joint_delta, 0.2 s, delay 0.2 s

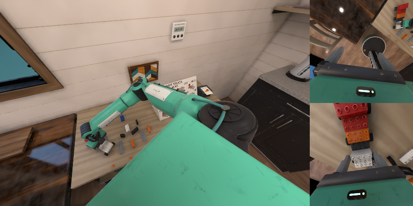R joints 71 12 -108 81 -108 66 54, 548 12 70, 1 1 -100, 38 -93 0, 73. L joints 143 78 -122 129 111 -100 50, 390 374 501, 0 0 -100, 0 -100 0, 110. Torso joints 772. Base. Head -46 49. Camera 109 -54 798, 46 -48 -75, -72 -70 0

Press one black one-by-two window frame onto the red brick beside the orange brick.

R531562515586503530661483 L500499500500501500501500
